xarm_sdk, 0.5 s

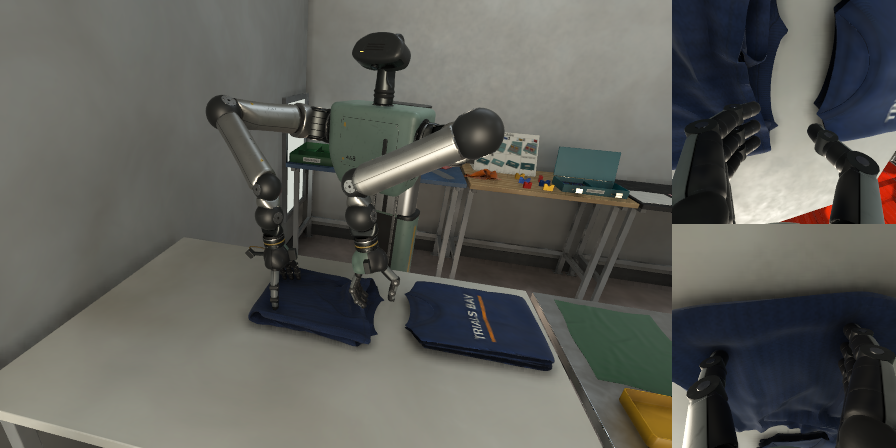R 459 -67 30, -8 15 -99, -93 -36 2, 126, tips 0 -76 145, 23 74 147, 0 74 147, -23 74 146. L 404 205 87, -10 25 -96, -34 90 27, 55, tips 0 37 145, 23 -35 147, 0 -35 147, -23 -35 147. Base. Camera 1154 507 645, -79 -46 -41, -53 84 6
right.set_servo_cartesian([459.2, -66.6, 29.7, 178.6, 9.7, -68.9])
right.set_gripper_position(850)
right.move_thumb(0.0, -75.9, 144.6)
right.move_index(23.0, 73.9, 146.6)
right.move_middle(0.0, 73.9, 147.0)
right.move_ring(-23.0, 74.2, 146.4)
left.set_servo_cartesian([403.6, 204.8, 87.0, 164.2, 0.0, -159.2])
left.set_gripper_position(368)
left.move_thumb(0.0, 37.0, 144.9)
left.move_index(23.0, -35.5, 146.8)
left.move_middle(0.0, -35.3, 146.7)
left.move_ring(-23.0, -35.4, 146.6)
base.move(0.0, 0.0, 0.0)

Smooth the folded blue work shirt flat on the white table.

right.set_servo_cartesian([459.3, -66.5, 29.5, 178.6, 9.8, -69.0])
right.move_thumb(0.0, -75.7, 145.1)
right.move_index(23.0, 73.6, 146.2)
right.move_middle(0.0, 73.8, 147.1)
right.move_ring(-23.0, 74.5, 146.7)
left.set_servo_cartesian([379.5, 150.6, 87.8, 164.2, 0.0, -159.2])
left.set_gripper_position(369)
left.move_thumb(0.0, 37.7, 145.0)
left.move_index(23.0, -35.9, 146.8)
left.move_middle(0.0, -35.0, 146.7)
left.move_ring(-23.0, -35.0, 146.8)
base.move(0.0, 0.1, 0.0)
